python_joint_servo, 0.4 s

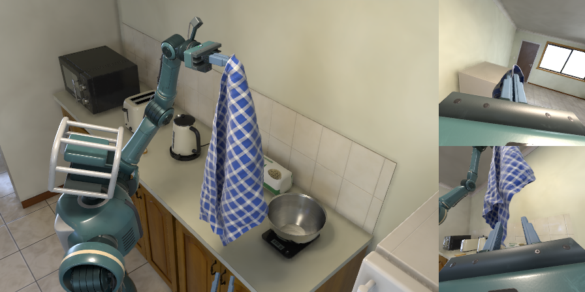R joints 4 15 1 97 142 -69 -102, 441 -157 240, 24 75 62, 91 -40 13, 40. L joints 142 11 -52 42 86 -66 10, 453 37 903, 75 -66 3, -66 -75 -1, 2. Torso joints 495. Camera 351 -957 1321, 6 82 -57, 100 -6 2
right.servo_j([0.075, 0.260, 0.025, 1.686, 2.477, -1.204, -1.778])
right.gripper.move(0.040)
left.servo_j([2.477, 0.196, -0.899, 0.740, 1.501, -1.143, 0.171])
left.gripper.move(0.002)
torso.move(0.495)

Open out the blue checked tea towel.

left.servo_j([2.477, 0.196, -0.899, 0.741, 1.500, -1.143, 0.172])
left.gripper.move(0.000)
